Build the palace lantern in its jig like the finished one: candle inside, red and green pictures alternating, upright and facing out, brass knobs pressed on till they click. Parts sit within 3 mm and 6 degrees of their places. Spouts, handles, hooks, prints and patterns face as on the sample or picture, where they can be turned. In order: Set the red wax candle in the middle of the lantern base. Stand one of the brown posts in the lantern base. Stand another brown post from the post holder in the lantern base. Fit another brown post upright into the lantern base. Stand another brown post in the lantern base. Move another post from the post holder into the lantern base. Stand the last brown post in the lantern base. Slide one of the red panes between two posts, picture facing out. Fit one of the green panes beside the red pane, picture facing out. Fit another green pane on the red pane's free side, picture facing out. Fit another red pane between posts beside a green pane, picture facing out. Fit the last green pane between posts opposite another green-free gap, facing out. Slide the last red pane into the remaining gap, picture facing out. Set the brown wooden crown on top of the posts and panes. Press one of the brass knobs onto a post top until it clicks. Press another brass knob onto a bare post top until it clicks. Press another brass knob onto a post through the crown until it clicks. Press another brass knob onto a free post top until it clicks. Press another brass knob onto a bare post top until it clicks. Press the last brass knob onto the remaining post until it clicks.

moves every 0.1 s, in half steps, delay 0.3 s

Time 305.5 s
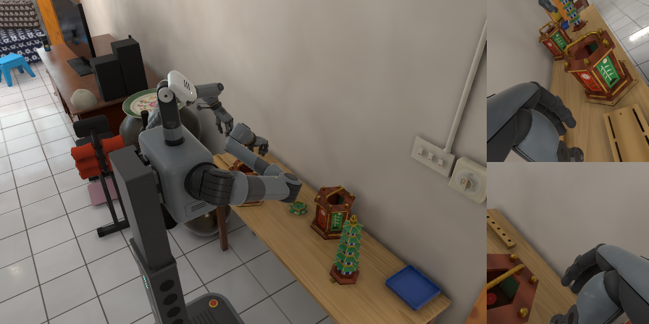C537 R505762611504600504569494572040t517518624i526574624m506575624r487540567e529726510 L464780697501600500422501562027t517475623i525432625m506432625r487460567e406701644

hold
hold
hold
hold
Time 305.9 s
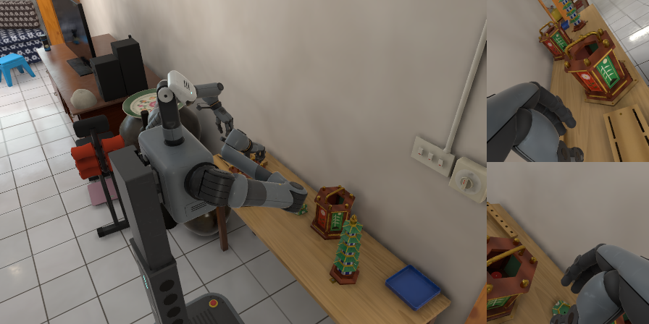C537 R501760598504600504569495572040t517518624i526574624m506575624r487540567e531728502 L464780697501600500422501562027t517475623i525432625m506432625r487460567e406700644

hold
hold
hold
hold
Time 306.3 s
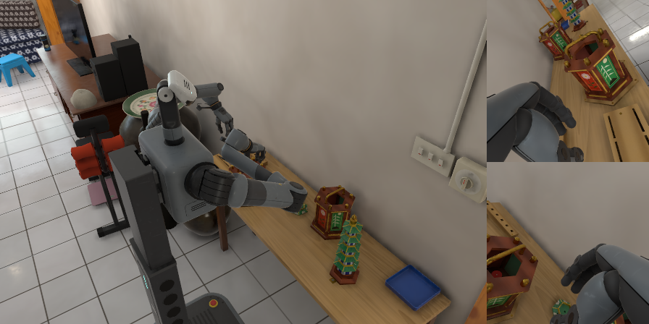C537 R501760599504600503569495572040t517518624i526574624m506575624r487540567e531728502 L464780697501600500422501562027t517475623i525432625m506432625r487460567e406700644

hold
hold
hold
hold
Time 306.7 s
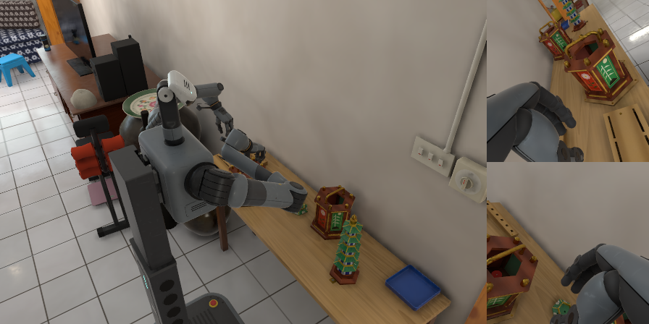C537 R501760599504600503569495572040t517518624i526574624m506575624r487540567e531728502 L464780697501600500422501562027t517475623i525432625m506432625r487460567e406700644

hold
hold
hold
hold
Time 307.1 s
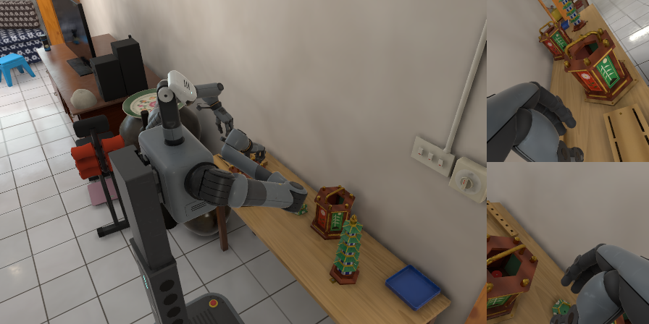C537 R501760599504600503569495572040t517518624i526574624m506575624r487540567e531728502 L464780697501600500422501562027t517475623i525432625m506432625r487460567e406700644

done
